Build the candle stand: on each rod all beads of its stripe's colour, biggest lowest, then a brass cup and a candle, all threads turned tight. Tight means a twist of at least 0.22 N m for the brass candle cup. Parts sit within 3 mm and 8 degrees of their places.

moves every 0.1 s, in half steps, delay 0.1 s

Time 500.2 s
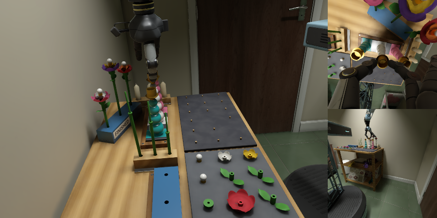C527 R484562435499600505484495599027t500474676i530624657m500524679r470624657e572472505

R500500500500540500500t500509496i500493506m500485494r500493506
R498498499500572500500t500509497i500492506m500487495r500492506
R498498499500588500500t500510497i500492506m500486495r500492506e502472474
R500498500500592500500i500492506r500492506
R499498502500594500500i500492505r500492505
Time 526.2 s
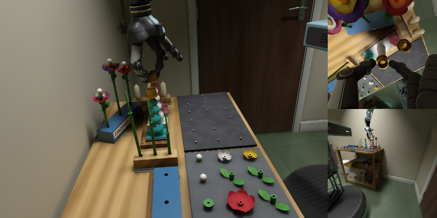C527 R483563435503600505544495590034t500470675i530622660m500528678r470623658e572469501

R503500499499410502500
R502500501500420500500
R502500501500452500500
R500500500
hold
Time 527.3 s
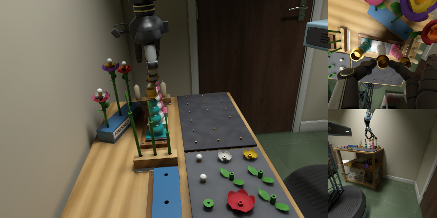C527 R484563435499600505484495599027t500474676i530621660m500525678r470623658e572472504

R501500498500508500500t500502498i500500499m500492496r500498502
R500500500500538500500t500505497i500496503m500486494r500494505
R500500500500572500500i500494505m500487495r500491507
R500498500500590500500t500508498i500495504m500486496r500491507e502472474
R498498499500592500500i500496503r500494505
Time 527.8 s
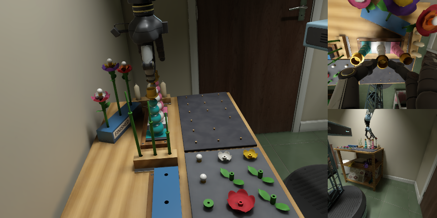C527 R484563435501600505519495598025t500475675i530613667m500524677r470613666e572469501

R498496499500592500500r500497502
R499498502500592500500i500497502
R499498502500592500500r500498501
R499498502500592500500i500498501r500497502
R499498502500592500500
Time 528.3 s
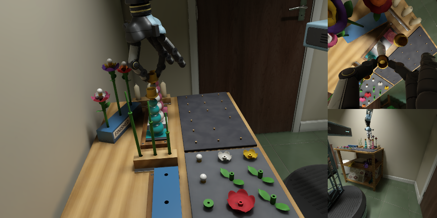C527 R483563435504600502586495551024t500476675i530608670m500524678r470608670e573464497

R499498502500592500500i500498501r500497502
R501498503500592500500i500496502r500499501e508474484
R501498503500594500500
R502498501500594500500i500496502r500501499
R502498501498592499500i500495502r500502499
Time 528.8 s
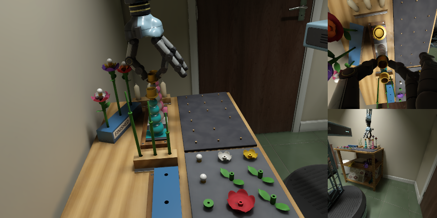C527 R483563435505600498595495468024t500475675i530604672m500524678r470606672e575457493

R501498503498592499500
R501498503500592500500i500495502r500499500
R502498501500592500500i500495502r500499500
R502498501500592500500r500499501
R504498502500592500500r500496502e513464469
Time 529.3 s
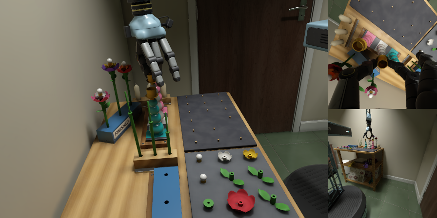C527 R483563435502600495539495408024t500475675i530596675m500523678r470605671e578450489

R504498502500592500500
R502498501500592500500r500499501
R502498501498592499500r500498501
R503498499500592500500
R503498499500584500500r500501499
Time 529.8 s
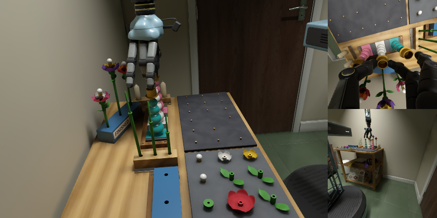C527 R484563435498600495457494410024t500475675i530595676m500523678r470602674e581442479

R503498499500550500500r500500499
R502498501500518500500r500499500
Rr500497502
Rr500495502
Rt500505498m500490497r500497501
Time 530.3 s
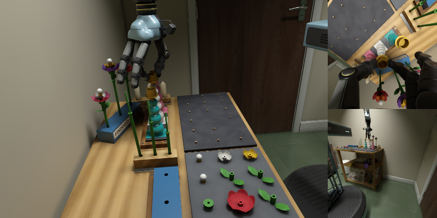C527 R484563435496600496431495428024t500475675i530595676m500523678r470600674e582440476

R502498501500498500500t500502499m500497499r500500499
Rt500499500m500501500r500504498
R502498501500498500500
Rt500499500
R500500500500498500500t500499500m500500499
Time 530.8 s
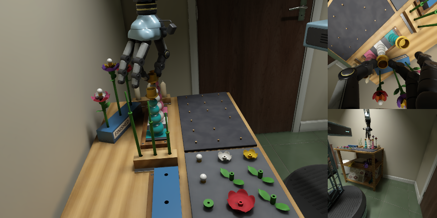C527 R484563435496600496432495427027t500474675i530595676m500526678r470600674e582440477

R500500500500488500500t500496500m500503500
R500500500500456500500t500497500m500503500
R502500501500424500500
R499500502500410500500t500499500i500514493r500512493e489524535
R497498501500408500500t500499500i500520489r500516490
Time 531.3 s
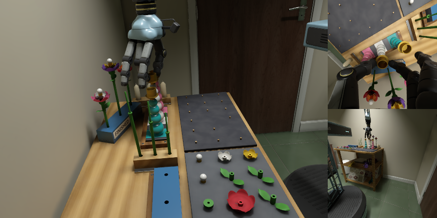C527 R484563435498600495465495407033t500471675i530595676m500528678r470601673e580444482

R498500499500410500500t500499500i500520488r500516489
R500502500500410500500i500516489r500513490
R499500502500410500500t500499500i500511491r500509493
R498498499500408500500i500507494r500506495
R501500498500408500500
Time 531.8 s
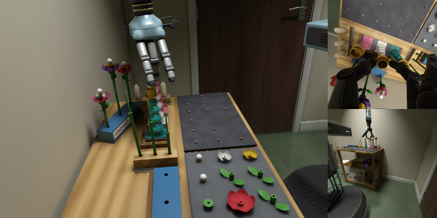C527 R483563436502600495546495411034t500470675i530622660m500528678r470623659e577452490

R501500498500410500500i500502498
R500500500500410500500r500501499
R499500497500410500500
R499500497500410500500
R501500498500410500500
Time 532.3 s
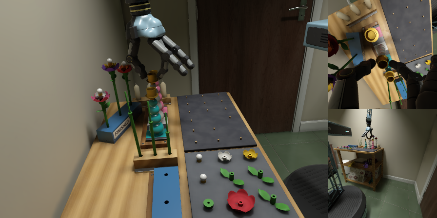C527 R483563435505600498597495475035t500470675i530624657m500528678r470624657e574460495

R503500499500410500500
R501500498499410502500
R501500498499410502500
R501498498502410501500
R504500497502408501500
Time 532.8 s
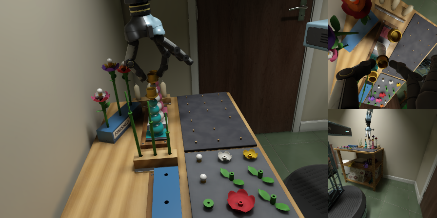C527 R483563435504600502584495554035t500470675i530624657m500528678r470625657e572466499

R504500497500408500500
R502500501500410500500
R502500501500410500500
R503500499500410500500
R503498499499410502500
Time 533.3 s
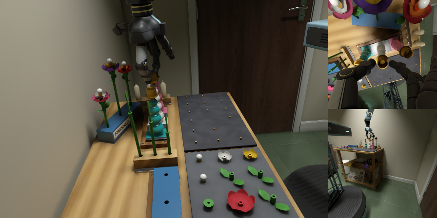C527 R484563435501600505515495599035t500470675i530624657m500528678r470625657e572471503

R502500501499424502500
R502500501500458500500
hold
hold
R500500500500500500500
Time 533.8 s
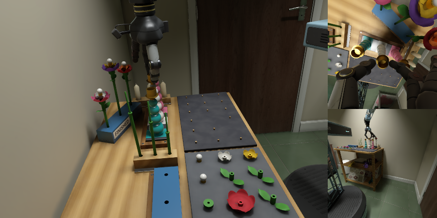C527 R484563435499600505472495596035t500470675i530624657m500528678r470625657e572473505

hold
hold
R502498501t500502500m500497500
R501498503500502500500t500505500m500494500
Rt500509500m500491500
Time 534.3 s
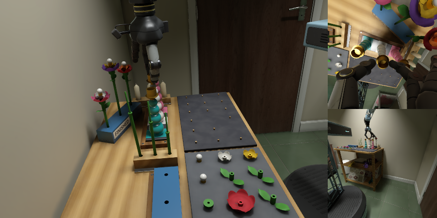C527 R484563435499600505472495596031t500471675i530624657m500526678r470625657e572473505

R500498500500502500500t500510500m500495500
R501498498500502500500t500502499i500499501m500494498r500499501
R500500500500502500500t500509496i500495504m500481492r500494505
R500500500500502500500t500516493i500493506m500469486r500493506
R501498498500508500500t500519492i500492506m500468485r500492506
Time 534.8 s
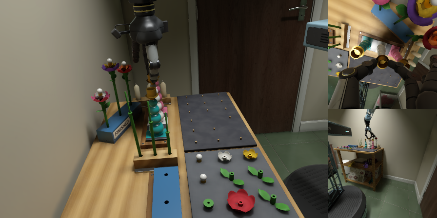C527 R484563435499600505474495596023t500475675i530620660m500523678r470620661e572473505

R501498498500538500500t500520492i500492506m500467485r500492506
R500498500500570500500i500492506r500492506
R500496500500588500500i500492505r500492505
R498498499500590500500i500492505r500492505
R498498499500590500500i500492505r500492505e502478479
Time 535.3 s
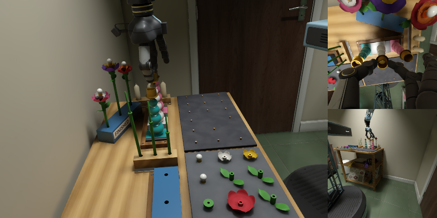C527 R483563435502600505532495594022t500476675i530608669m500522678r470608669e572470501

R500496500500590500500i500492505r500492505e503470475
R499498502500592500500i500492504r500492505
R499498502500592500500i500491504r500493504
R499496502500592500500
R499498502500592500500
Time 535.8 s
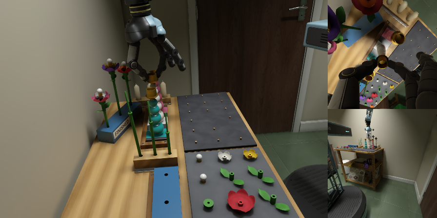C527 R483563435505600502592495539022t500476675i530596675m500522678r470598675e573464497

R499496502500594500500
R499498502500594500500
R499498502500592500500e509472482
R501496503500592500500
R501496503500592500500
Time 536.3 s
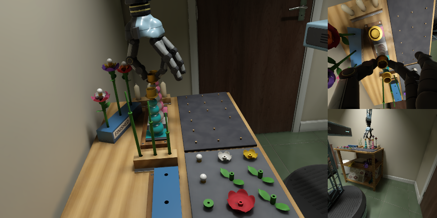C527 R483563435504600498590495457022t500476675i530595676m500522678r470597676e575457493

R501496503500594500500
R501498503500594500500
R501498503500594500500
R503498504500584500500
R503496504500570500500
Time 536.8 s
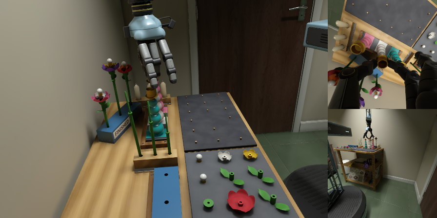C527 R483563435501600495529495405022t500476675i530595676m500522678r470597676e578450488

R503496504500552500500
R501498503500538500500
R501498503500526500500
R501498503500516500500
hold
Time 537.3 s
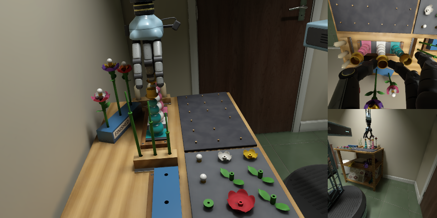C527 R484563435500600495498495400023t500476675i530595676m500523678r470597676e579447486

R501498503500504500500
hold
hold
R501498503500524500500e501500507
R501498503500542500500e502502514
R501498503500544500500
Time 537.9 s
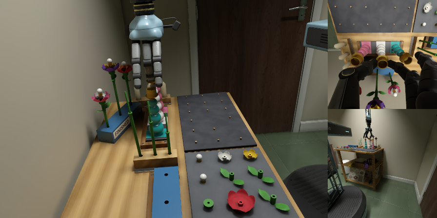C527 R484563435499600495488495401023t500476675i530595676m500523678r470597676e579447487

R501498503500534500500
R500498504500522500500
R500498504500512500500
hold
hold
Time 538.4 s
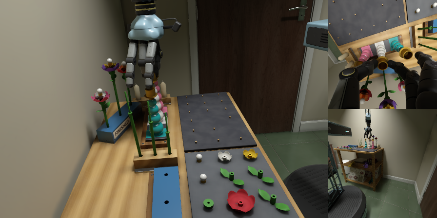C527 R484563435498600495467494406022t500477675i530595676m500523678r470597676e580446486

R498498504500502500500t500514495m500474490
Rt500505498m500491497
Rt500499500m500500501
Rm500500499
Rt500499500m500500499
R500498500t500499500m500500499
R502488501t500497500i500502499m500502500r500502499
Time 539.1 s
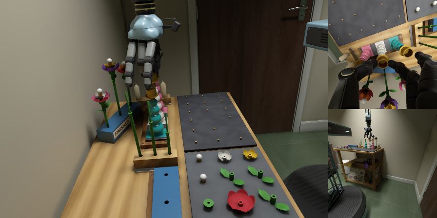C527 R484563436498600495466494406027t500475675i530595676m500526678r470597676e580446486

R501474503t500496500m500502500
R502458510500494500500t500498500
R505454522500488500500t500499500i500507497r500507496
R506468546500476500500t500499501i500514492r500515491
R509488567500466500500i500517490r500519487
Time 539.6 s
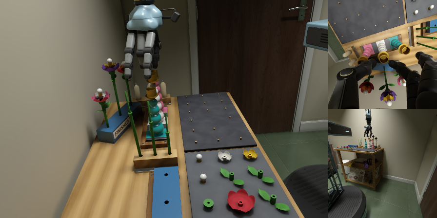C527 R484555439498600495472495404032t500472675i530600673m500528678r470602673e583442489

R511510586500456500500t500498501i500515490r500516489
R512524597500448500500t500499500i500511492r500512491
R514532603500446500500i500509494r500507494
R514532603500446500500i500506496r500504497
R514532598500448500500i500505496
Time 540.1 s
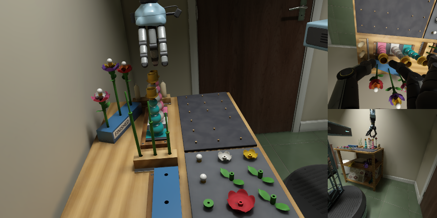C527 R487559463500600494515494401034t500470676i530622660m500528678r470622659e587447508

R510534592500452500500
R507540575502462501500i500503497
R506546555502472501500i500504496
R505552529500484500500
R501558512500494500500
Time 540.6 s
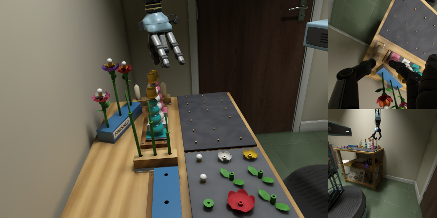C527 R489570482502600495549495413034t500470676i530622660m500528678r470624657e589456520

R501556503i500503497
R501548498
R502534501
R502524501
R500510500i500503497
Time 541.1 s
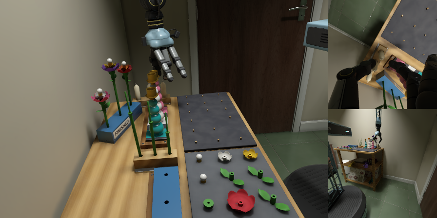C527 R489582483502600495550494414034t500470676i530621661m500528678r470624657e586462521

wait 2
Ri500503497
hold
Ri500503497
Ri500503497
Ri500503497
R500504500t500501500i500507494m500498500
R503522499t500505500i500508493m500495500
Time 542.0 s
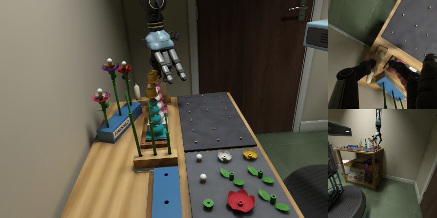C527 R489583483502600495550495413034t500470676i530617664m500528678r470624657e586462521

R503540499t500508500m500491500
R503548499t500510500m500495500
R501542498t500505500m500495500
R500524500t500505500m500496500
Rt500504498i500502498m500491497r500498502
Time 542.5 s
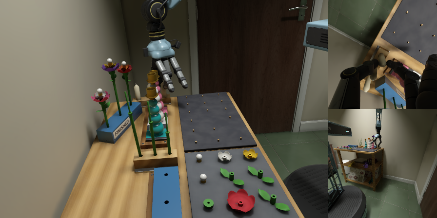C527 R489592483502600495550494413018t500479676i530622660m500521678r470624657e583467521

R502500501t500510496i500498501m500483493r500494505
Rt500514494i500494505m500477490r500493506
Ri500493506r500492506
Rt500514495i500494504m500477491r500492506
R502494501i500495503r500492506
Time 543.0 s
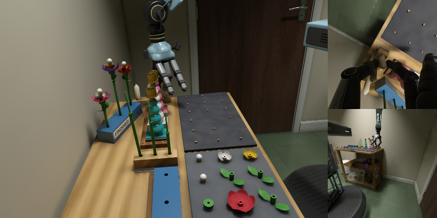C527 R489593483502600495550495413014t500480675i530614666m500518678r470616664e583467521

R500488500i500495503r500492505
R500476500i500493504r500492505
R500464500i500492505r500492505
R502446501i500493504r500492505
R502432501i500495503
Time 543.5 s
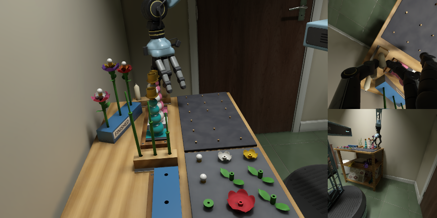C527 R489587483502600495550495413014t500480675i530603673m500518678r470604672e585463521

R500418500
R500410500
R502404501
R501402498
R498406490
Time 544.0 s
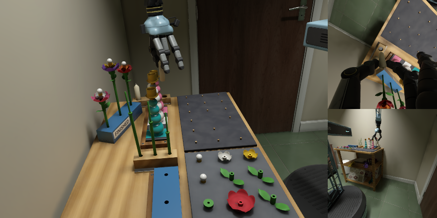C527 R489564483502600495550495413014t500480675i530600675m500518678r470600675e592452520

R496416480
R494434459501500498500
R492450436
R488466412
R487478400
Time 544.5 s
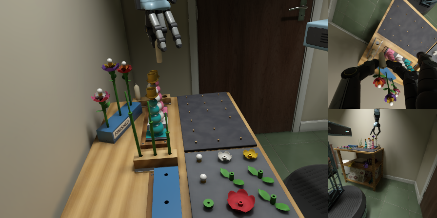C527 R488546472502600495550495413014t500480675i530600675m500518678r470600675e591445512

R486482393
R484482392
R486482393
R485482395
R483482394
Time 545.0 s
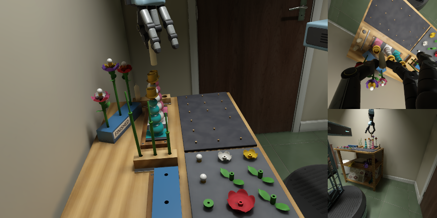C527 R484541444503600496550495413014t500480675i530600675m500518678r470600675e583446496

R485484395
R489490401
R490498412
R491514433
R493524452
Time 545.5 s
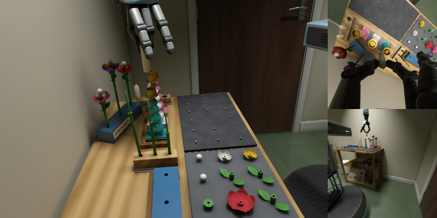C527 R481539419503600496550495413014t500480675i530600675m500518678r470600675e576450481

R496524471
R500516487
R502510496
hold
hold
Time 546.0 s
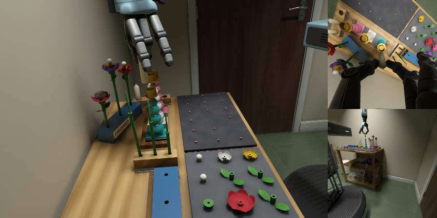C527 R480544414503600496550495413014t500480675i530600675m500518678r470600675e574453479

R501500498
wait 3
R502498501
hold
R502498501
R501498503
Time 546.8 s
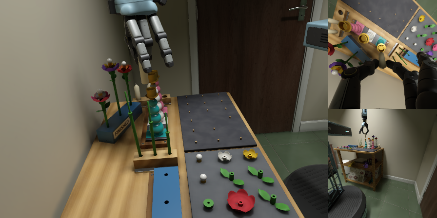C527 R480544413502600495550495413014t500480675i530600675m500518678r470600675e574452479

hold
hold
hold
R506504501
R510508503
R513514506
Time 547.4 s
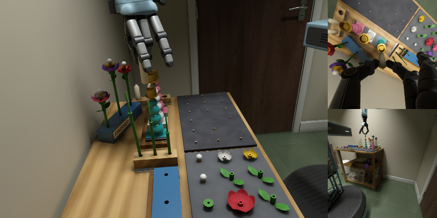C527 R481545414502600495550495413014t500480675i530600675m500518678r470600675e574452480

R514520507
R514522507e504496504
R509522504
R504522500
R502522501
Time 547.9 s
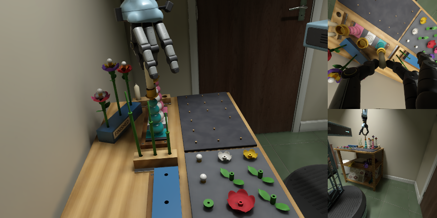C527 R484550415502600495550495413014t500480675i530600675m500518678r470600675e575452481

R500520500
R502518501
R500512500
R502506501
hold
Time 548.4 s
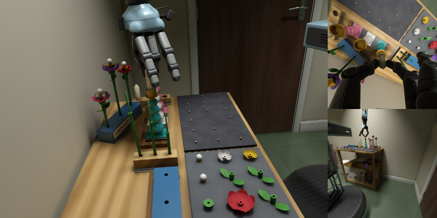C527 R483555415502600495550495413014t500480675i530600675m500518678r470600675e574454481

R502500501
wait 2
Rt500511496m500483493
Rt500504499m500494498
Rt500499500m500501500
hold
Rt500499500
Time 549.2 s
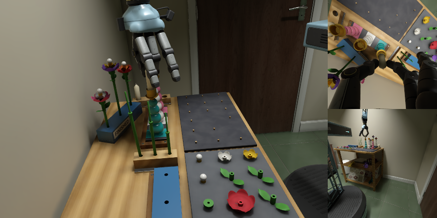C527 R484555415502600495550495413018t500478676i530600675m500520678r470600675e574454481

R500498500t500499500m500500499
R500488500t500497500m500502500
R500474500t500492500i500508495m500507500r500508495
R502448501t500491500i500514491m500508500r500514491
R501432503500498500500t500494500i500515490m500506500r500519487
R499432515499496502500i500515489r500515489
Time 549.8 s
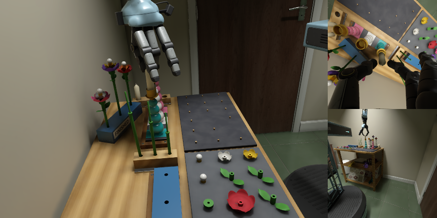C527 R483548415502600495550495414032t500471676i530609669m500527678r470609669e576450481

R497448532499494502500i500512491r500511491
R496480558498490504500i500509493r500507494
R493508577496486504500
R493530590496484504500
R491538596495484506500
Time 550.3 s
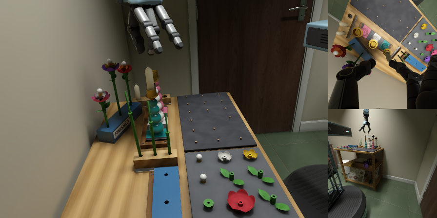C527 R482541428500600493558495418035t500470676i530624657m500528678r470624658e581448492

R491542594495482506500
R491542598495482506500
R491542598495482506500
R491542598495482506500
R491542596495482506500
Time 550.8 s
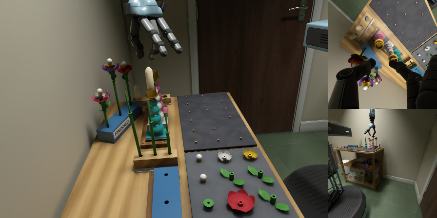C527 R479552454496599488571494429035t500470676i530624657m500528678r470624657e584455511

R491542596495484506500
R491544594495484506500
R492544588496486504500
R494548571496488503500
R497552547496490503500
